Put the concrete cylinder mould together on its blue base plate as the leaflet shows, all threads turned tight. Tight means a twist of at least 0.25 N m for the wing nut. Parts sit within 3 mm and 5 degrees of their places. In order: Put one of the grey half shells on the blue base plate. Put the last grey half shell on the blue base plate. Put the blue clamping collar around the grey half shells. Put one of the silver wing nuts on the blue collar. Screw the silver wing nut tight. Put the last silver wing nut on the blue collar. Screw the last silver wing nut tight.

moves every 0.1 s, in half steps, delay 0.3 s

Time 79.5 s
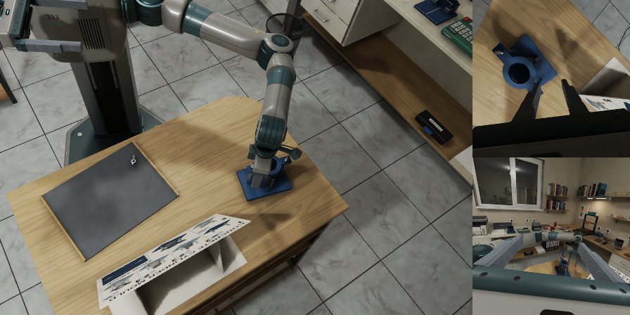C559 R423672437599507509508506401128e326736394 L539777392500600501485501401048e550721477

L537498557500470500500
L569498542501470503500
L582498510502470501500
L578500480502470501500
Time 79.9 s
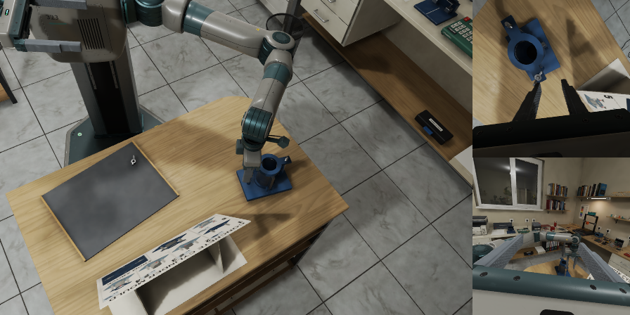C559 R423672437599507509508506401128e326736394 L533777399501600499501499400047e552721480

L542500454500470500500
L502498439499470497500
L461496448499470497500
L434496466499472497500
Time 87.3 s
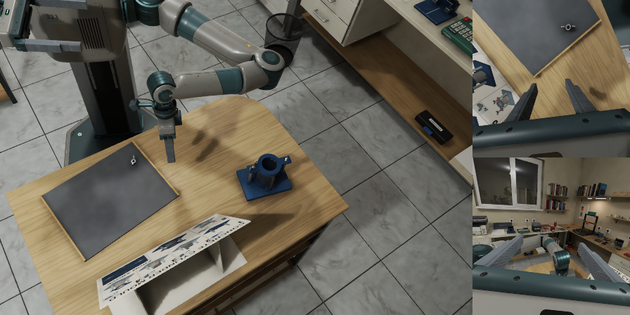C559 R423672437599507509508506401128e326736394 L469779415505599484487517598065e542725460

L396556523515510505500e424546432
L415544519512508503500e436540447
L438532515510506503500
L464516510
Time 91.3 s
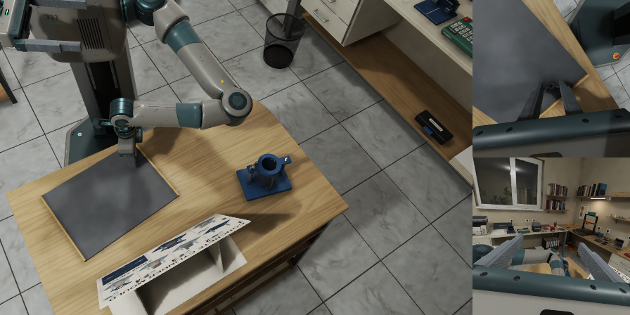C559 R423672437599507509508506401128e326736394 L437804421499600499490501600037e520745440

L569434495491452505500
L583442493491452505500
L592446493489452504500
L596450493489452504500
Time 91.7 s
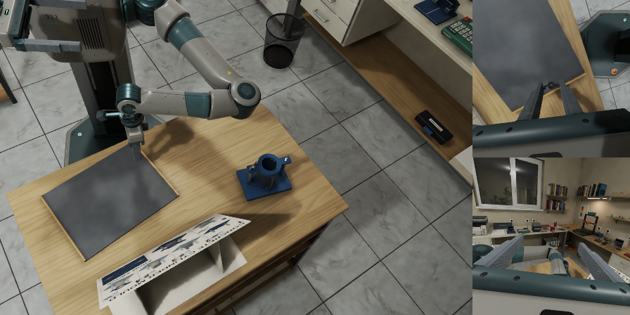C559 R423672437599507509508506401128e326736394 L443791421496600493466505594037e526738443

L596450493488452501500e563460581
L596450493488452501500
L596448493489452499500
L598450494489450499500
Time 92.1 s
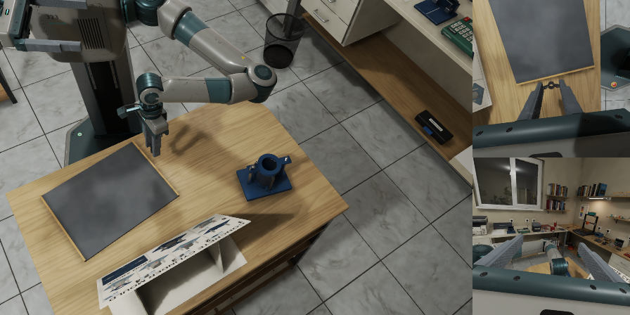C559 R423672438599507509508506401128e326736394 L458782419496599486441509580037e537732455

L598452494489450499500
L598456494490450497500
L596460495493452497500
L596464495495452497500
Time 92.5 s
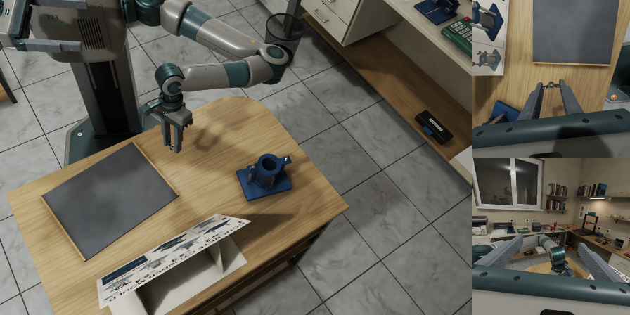C559 R423672438599507509508506401128e326736394 L475774418501598479420513559037e547726469

L593470496498450499500
L591476499500450500500
L587480499501450498500e512486535
L587484499503450499500e509486528
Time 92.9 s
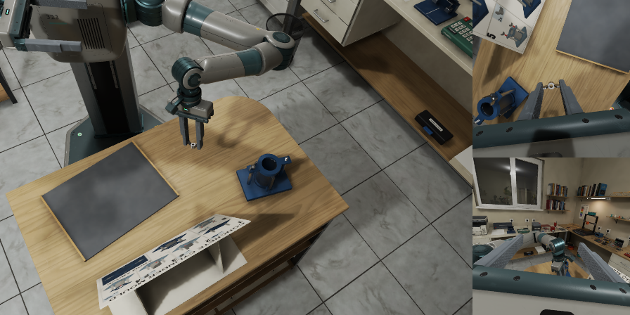C559 R423672438599507509508506401128e326736394 L492768416508597477407516534037e552722480

L584488500504450500500
L582492499504452502500
L579496502505452504500
L577498501505452504500
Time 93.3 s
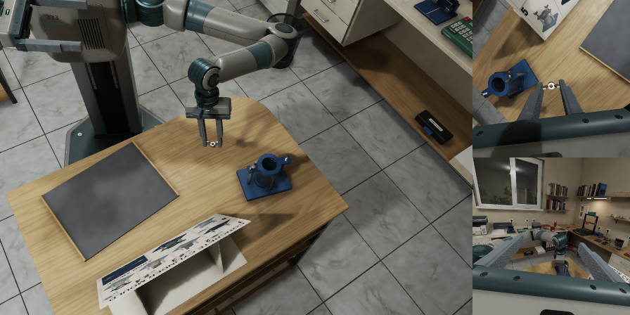C559 R423672438599507509508506401128e326736394 L507765416514597481401515505037e554719488

L575498500504450506500
L575500500504450506500
L577500501504450506500
L575500500504452506500
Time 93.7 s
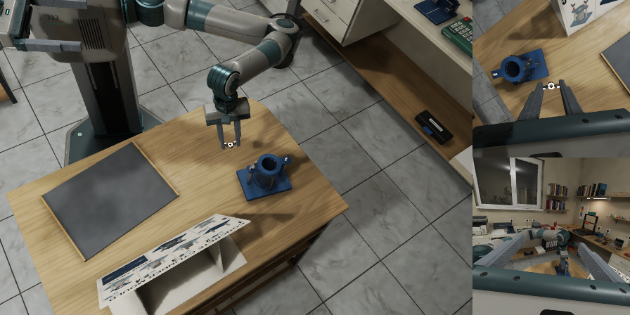C559 R423671438599507509508506401128e326736394 L521765416515598488403512478037e556719492

L575500500503452508500
L573500500503452508500
L573500500501452507500
L573500500501452507500
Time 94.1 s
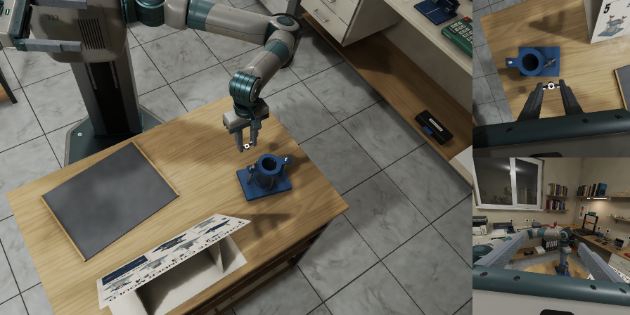C559 R423672438599507509508506401128e326736394 L534765415513599495413509451037e556719495

L573500500499452506500
L573500500498452508500e501494503
L574500498498452508500
L572500497498452508500
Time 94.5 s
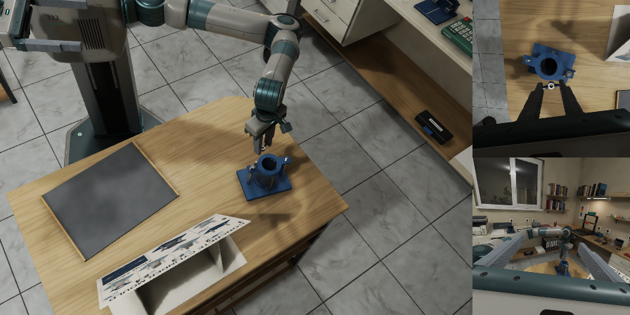C559 R423672438599507509508506401128e326736394 L547766415508600499430505429037e556719496

L567506499499454506500
L558512499497460505500
L542524500498472504500
L527530500497482501500
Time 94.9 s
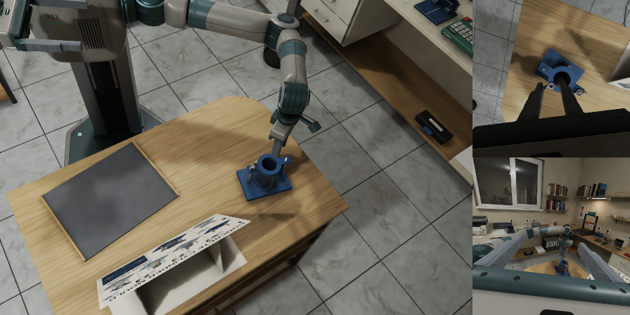C559 R423671438599507509508506401128e326736394 L559766414502600501453502412037e557718497

L511524501
L502512501
L497502501
hold
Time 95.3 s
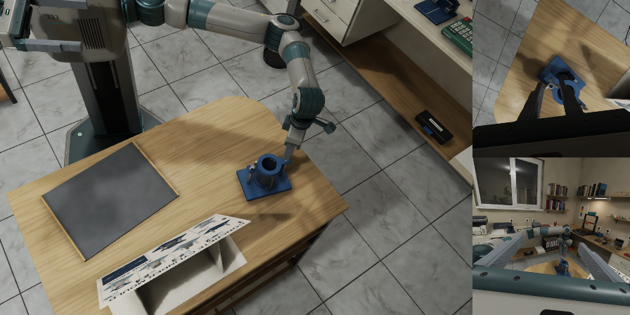C559 R423672438599507509508506401128e326736394 L567771414500600500468500405037e556719497

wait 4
L495496502
hold
hold
hold
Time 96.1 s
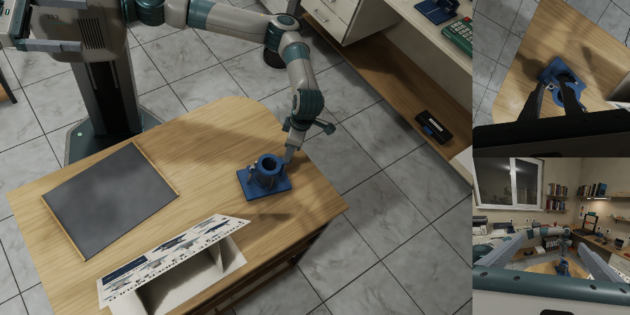C559 R423672437599507509508506401128e326736394 L567772414500600500468500405037e557719497

L499496502
L499500502
L501504503
L499508502502500501500
L499510502
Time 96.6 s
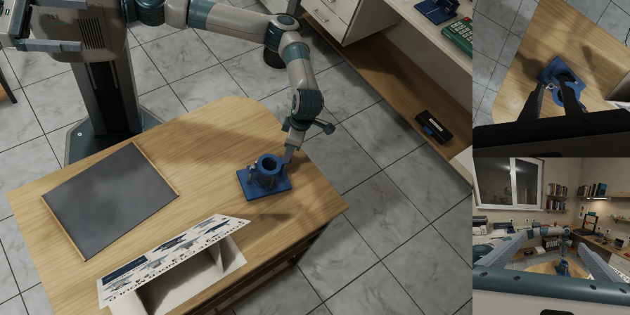C559 R423672438599507509508506401128e326736394 L567772414500600500468500405037e557719497

L497510501
L497510501
L499510502
L498510504
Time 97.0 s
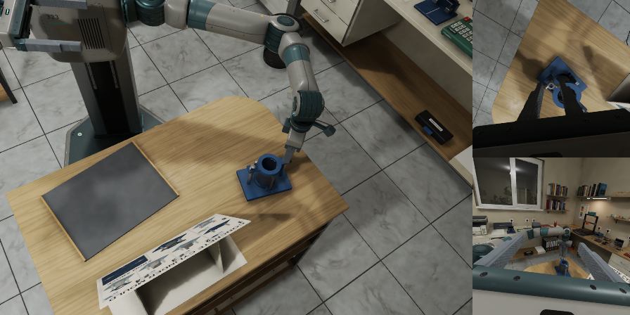C559 R423672438599507509508506401128e326736394 L567774414500600501468500405037e557720497

L498512504
L496510503
L497506501
hold
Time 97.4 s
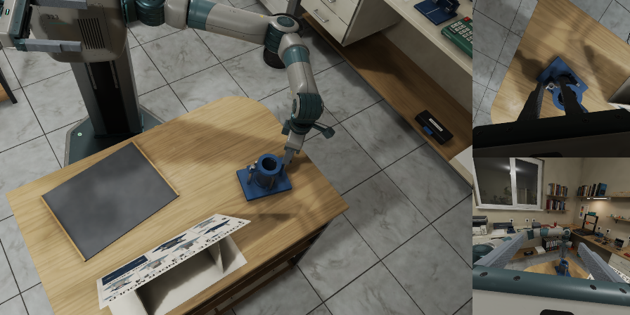C559 R423672438599507509508506401128e326736394 L567776414500600501468501405037e556720497

hold
hold
L499502502500544500500
L499502502500588500500
L499502502500624500500
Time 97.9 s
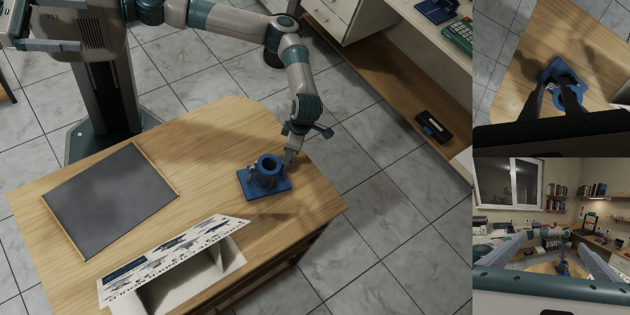C559 R423671438599507509508506401128e326736394 L567777414500600500468500405037e557721497

L499502502500634500500
L499502502500638500500
L499502502500638500500
L497502501500640500500e500496496
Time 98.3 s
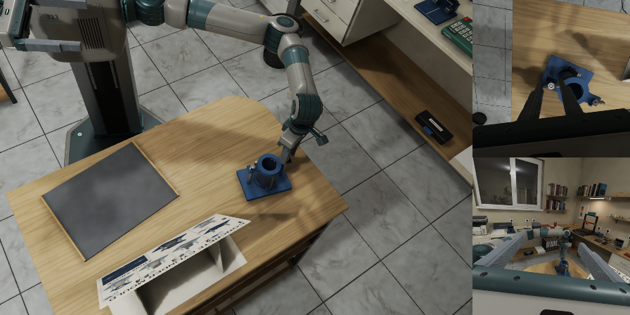C559 R423672438599507509508506401128e326736394 L567777414500600500428500430037e556721497

L497502501500640500500
L497502501500640500500
L497504501500630500511
L497502501500594500500
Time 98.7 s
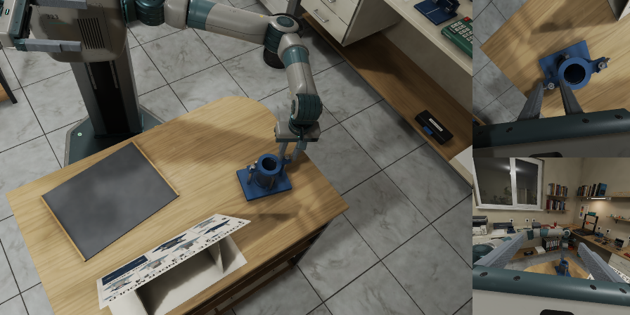C559 R423672438599507509508506401128e326736394 L567777414500600500400500503037e557721497

hold
L498496504500518500500
hold
hold
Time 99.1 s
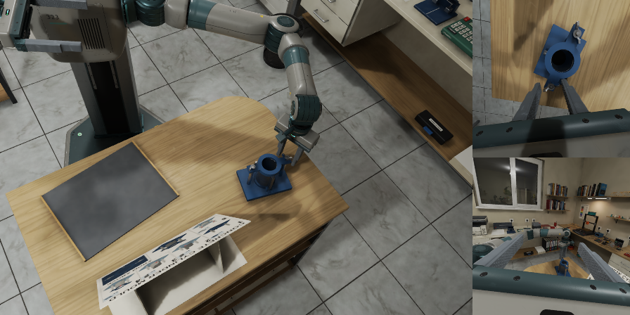C559 R423672437599507509508506401128e326736394 L567778414500600500424500565048e557720498

L497498501
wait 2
L485490486500488500500
L470484475500478500500
L447484477500470500500
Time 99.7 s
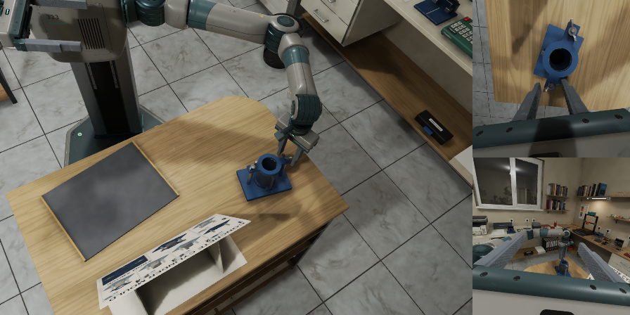C559 R423671438599507509508506401128e326736394 L567778414500600500427500568048e557720498

L433490497500468500500
L436494527500466500500
L453496551500466500500
L487498569500466500500
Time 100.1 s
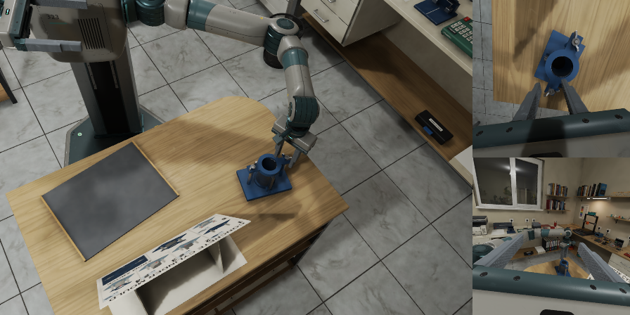C559 R423672437599507509508506401128e326736394 L563776411500600500421500561048e556721495

L517498570499466502500
L545498550499466502500
L558498519501466503500
L551498473502466501500
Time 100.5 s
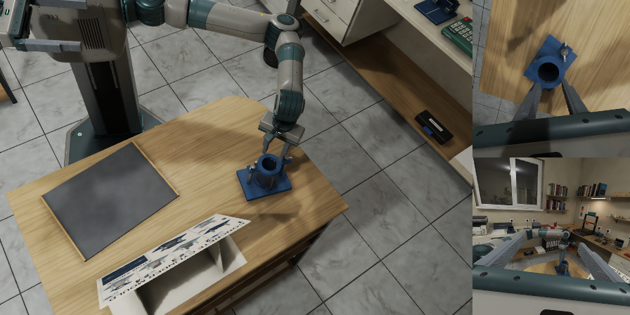C559 R423671438599507509509506401128e326736394 L555776417501600500410501544048e557720501

L534500439503466499500
L504500418501466498500e486508409
L473498416499468497500e483510414
L448496442497468496500e488506446
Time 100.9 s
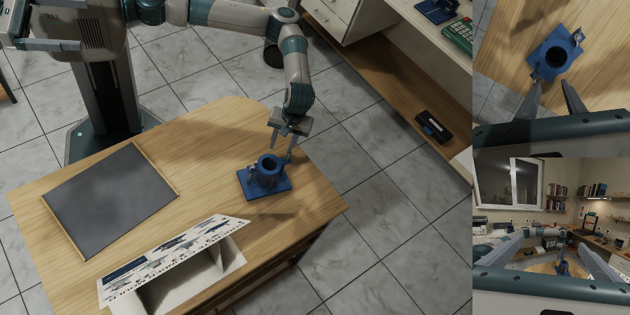C559 R423671438599507509508506401128e326736394 L563776421499600500403499526047e558719505

L436496481499468497500e495504478
L445496527498468499500
L461496559498468499500
L494496573500466500500
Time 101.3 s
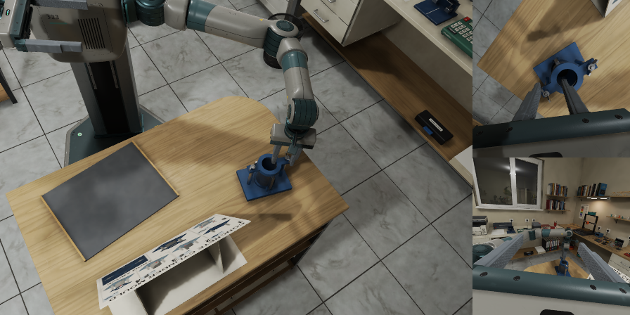C559 R423672437599507509508506401128e326736394 L562776408499600501400499506048e555721492

L522498566502466501500
L547498531501466503500
L562500492500466500500
L557500450500466500500
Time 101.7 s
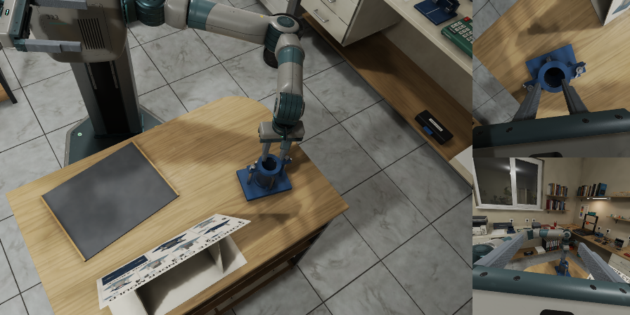C559 R423672437599507509508506401128e326736394 L555776414501600500401501487048e557720499

L541498424501466498500
L506498418501466498500
L475498432501468498500
L447498468499468497500
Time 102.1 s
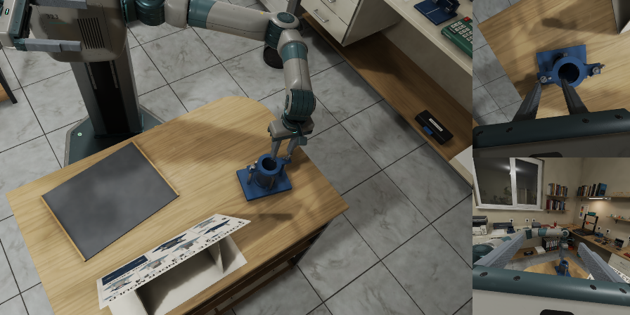C559 R423671438599507509508506401128e326736394 L563776416499600500405499468047e557720500

L435496507498468499500
L444496544498468499500
L464496565498466499500
L503498563500466500500
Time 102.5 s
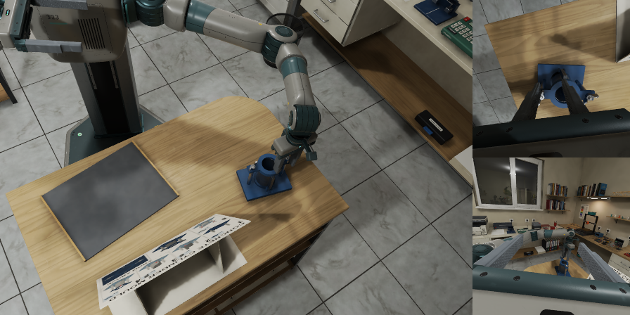C559 R423672437599507509508506401128e326736394 L563777404499600501414500450048e554722488

L538498547500466500500
L566498511502466501500
L577498479502466501500
L563498446500466500500
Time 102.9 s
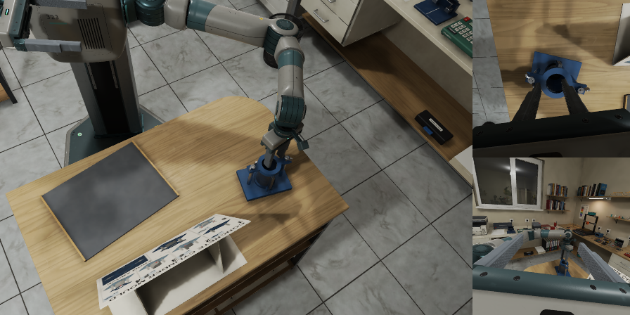C559 R423671438599507509508506401128e326736394 L556777412500600500425500434047e556721496

L538498430500468500500
L495498436500468500500e481504429
L460498454499468497500e488500452
L434496489499468497500
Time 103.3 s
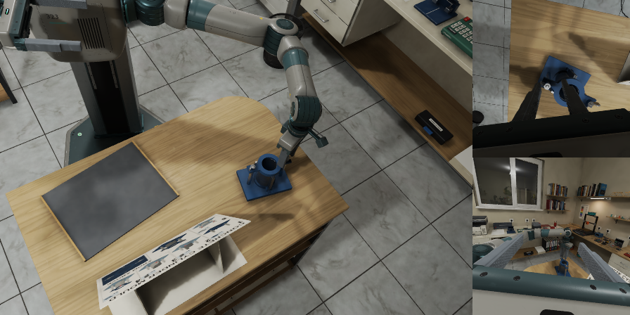C559 R423671438599507509508506401128e326736394 L567777410499600500439500421048e556722494

L427496518499468497500
L448496548498466499500
L480498561500466500500
L527498555499466502500
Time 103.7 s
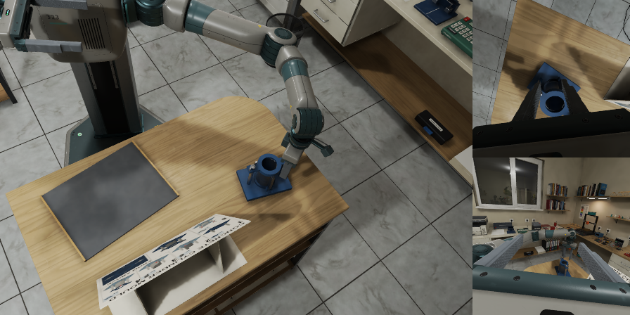C559 R423672437599507509508506401128e326736394 L565777402500600501456500410048e554722486

L561498540501466503500
L571498518501466503500
L560498504500466500500
L523498507500468500500
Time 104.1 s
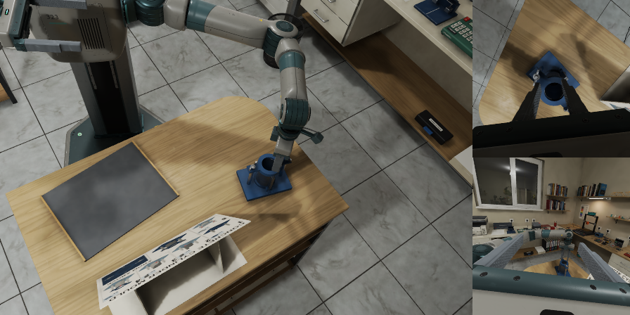C559 R423671438599507509508506401128e326736394 L559777409500600500474500404047e556721494

L489498515501470498500
L475496519501478498500
hold
hold
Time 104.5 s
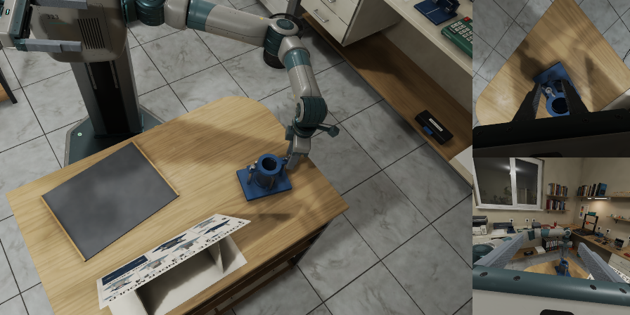C559 R423672437599507509508506401128e326736394 L570777412499600500493500400048e556721495

hold
hold
hold
L497496501500474500500
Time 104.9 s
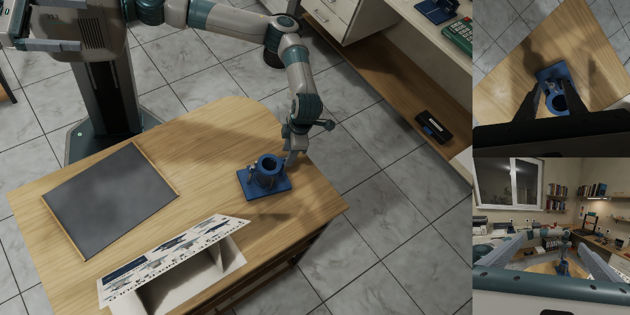C559 R423671438599507509508506401128e326736394 L567777414500600500503500400048e557721498

L497498501500452500466
L497500501500452500500
L497504501500480500500
L497504501500532500500
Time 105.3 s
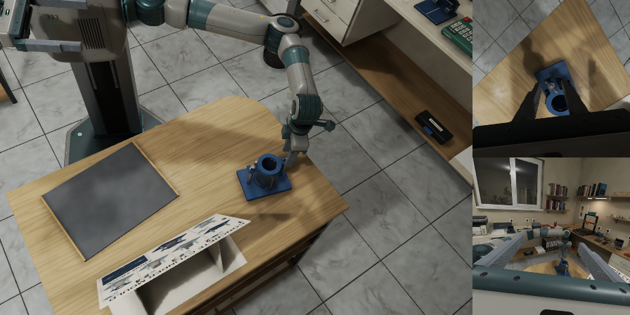C559 R423672437599507509508506401128e326736394 L567777414500600500506500400048e557721498

L497502501498580499500
L499500502498612499500
L499500502500624500500
L499498502500628500500
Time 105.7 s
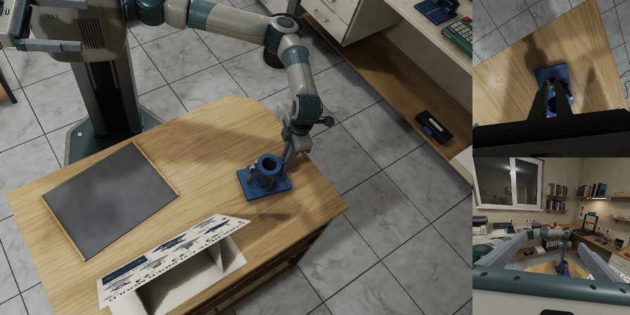C559 R423671438599507509508506401128e326736394 L567778414500600500520500402015e556721497

L499498502500628500500
L497498501500628500500e500492496
L497498501500628500500
L497498501500628500500
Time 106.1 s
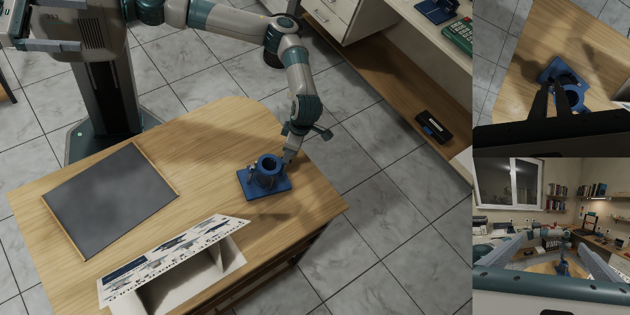C559 R423672438599507509508506401128e326736394 L567778414500600500455500411015e556722497

L499498502500628500500
L499498502499628502500
L499498502499628502500
L499498502500628500500
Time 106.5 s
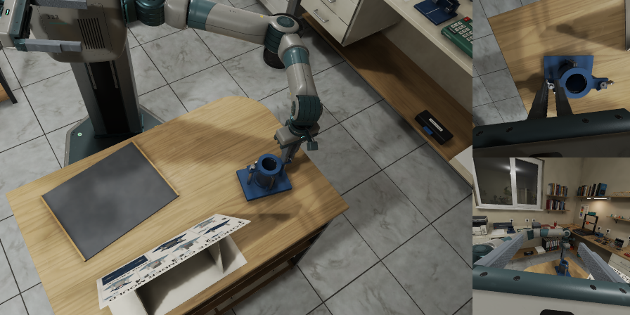C559 R423672438599507509508506401128e326736394 L567778414500600501406500465015e557720497

L499498502498626499500
L499498502498614499500
L498498504500598500500
L499498502500586500500
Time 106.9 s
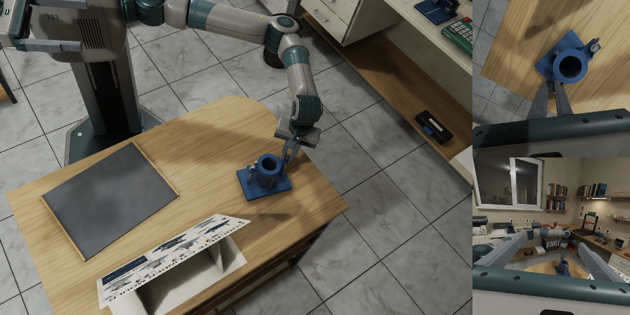C559 R423672437599507509508506401128e326736394 L567778414500600501407499537016e556721497

L499498502500576500500
L499498502500554500500
hold
hold
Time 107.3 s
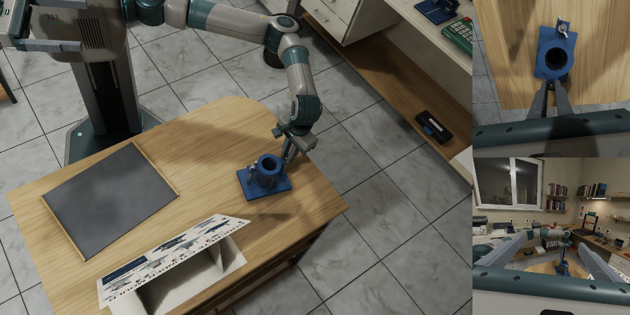C559 R423672438599507509508506401128e326736394 L567778414500600500444500583017e557721498

L499498502500506500500
hold
hold
hold
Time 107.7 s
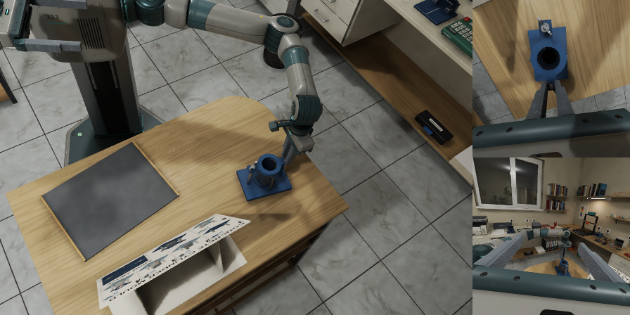C559 R423672438599507509508506401128e326736394 L567778414500600500464500593018e557721498

L499498502498502499530
hold
L496498503500502500500
hold
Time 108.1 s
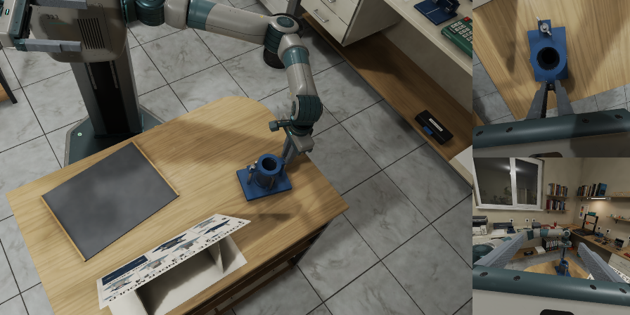C559 R423672438599507509508506401128e326736394 L567778414500600500465499594022e557721498

hold
hold
hold
L499476502
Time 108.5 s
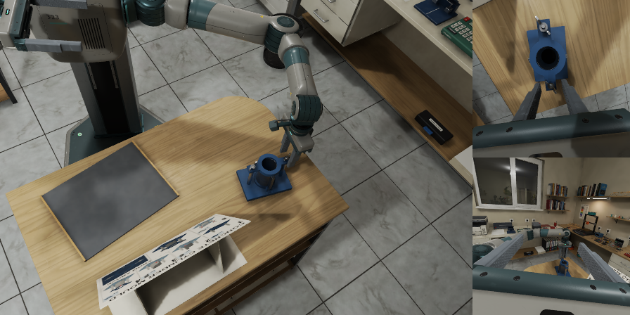C559 R423671438599507509508506401128e326736394 L567778414500600500466500594048e557721498

L496452503499500497513
L489420508496500494500
L479404516492500489531
L466404530484500481500
L452416544478500476527
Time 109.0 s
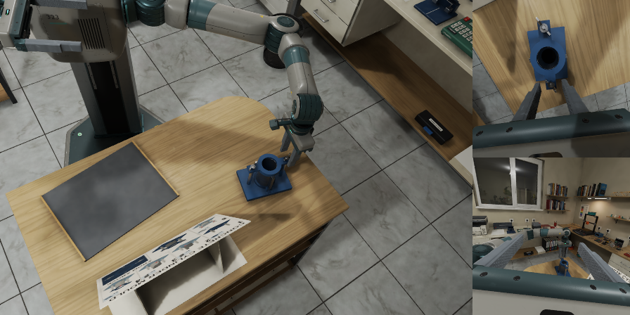C559 R423672437599507509508506401128e326736394 L567775414500600500466500594061e557720498

L445434549475500473500
L446448547477500474510
L455464538481500480500
L467474527485500484500
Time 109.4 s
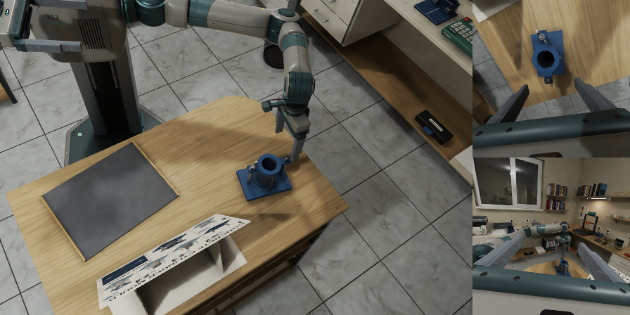C559 R423672437599507509509506401128e326736394 L563761417509599493466510594118e558716505

L481486517
L489492508
hold
hold
